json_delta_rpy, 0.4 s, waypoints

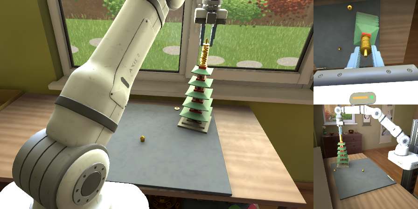R 674 -284 398, 0 0 -100, 0 -100 0, 25. Base. Camera -159 -167 600, 86 7 -51, 10 -99 2

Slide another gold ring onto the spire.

{"arm": {"position": {"x": -0.4, "y": 0.5, "z": -2.1}, "grip": 0.34}, "base": {"forward": -0.1, "left": 0.0, "turn_left": 0.0}}
